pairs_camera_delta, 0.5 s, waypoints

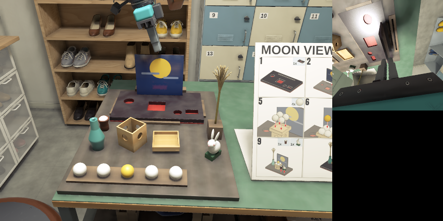R -27 -191 764, 29 82 50, 5 -53 85, 7. Camera 433, 0 -85 -53

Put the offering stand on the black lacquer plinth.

position x=-5 y=+4 z=-19 rotation rx=+0.1 ry=+4.1 rz=+4.4 grip=+50
